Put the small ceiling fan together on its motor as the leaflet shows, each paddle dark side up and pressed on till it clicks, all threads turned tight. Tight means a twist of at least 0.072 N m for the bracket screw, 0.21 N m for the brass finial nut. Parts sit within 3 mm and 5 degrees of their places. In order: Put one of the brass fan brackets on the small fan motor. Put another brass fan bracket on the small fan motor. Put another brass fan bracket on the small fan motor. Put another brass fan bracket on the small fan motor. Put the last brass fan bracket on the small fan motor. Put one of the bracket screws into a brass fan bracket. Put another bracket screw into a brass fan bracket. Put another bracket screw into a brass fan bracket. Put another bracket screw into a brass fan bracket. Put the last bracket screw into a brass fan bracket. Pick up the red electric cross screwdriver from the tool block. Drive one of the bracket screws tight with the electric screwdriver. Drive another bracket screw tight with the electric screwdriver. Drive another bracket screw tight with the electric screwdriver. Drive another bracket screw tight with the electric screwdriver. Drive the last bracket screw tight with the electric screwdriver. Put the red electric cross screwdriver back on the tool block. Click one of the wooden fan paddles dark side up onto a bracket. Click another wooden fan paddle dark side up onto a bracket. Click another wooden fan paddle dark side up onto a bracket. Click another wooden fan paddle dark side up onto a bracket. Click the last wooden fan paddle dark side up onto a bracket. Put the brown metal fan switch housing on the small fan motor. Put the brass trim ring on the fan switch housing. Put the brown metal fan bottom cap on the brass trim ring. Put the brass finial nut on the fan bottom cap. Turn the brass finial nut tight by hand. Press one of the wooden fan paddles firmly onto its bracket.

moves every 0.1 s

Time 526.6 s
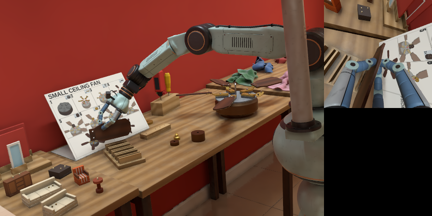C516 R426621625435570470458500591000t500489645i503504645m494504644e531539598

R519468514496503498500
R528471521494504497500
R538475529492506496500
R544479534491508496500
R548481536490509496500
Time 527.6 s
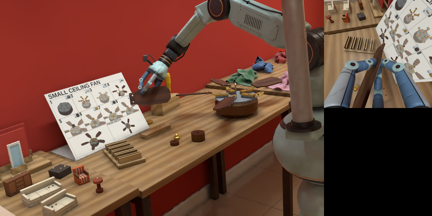C516 R471597657434567467487533593000t500489645i503504645m494504644e556514614

R556491528488510498500
R557493527488510499500
R558494524488510499500
R558496522487510499500
R559498521487510500500
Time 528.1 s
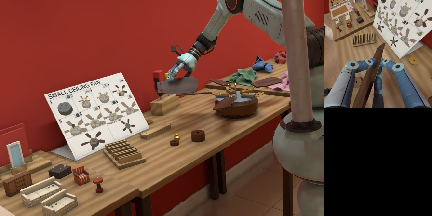C516 R502593671428561466506554584000t500489645i503504645m494504644e573511622

R560500520487511501500
R560501517488511501500
R561503515488510502500
R562505514487511503500
R562506512487511503500
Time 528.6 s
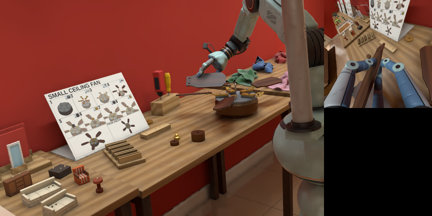C516 R536593681419550468519573566000t500489645i503504645m494504644e593513629

R561508510488510503500
R561510508488511504500
R562513506488511505500
R561514504489511506500
R560516503490511506500
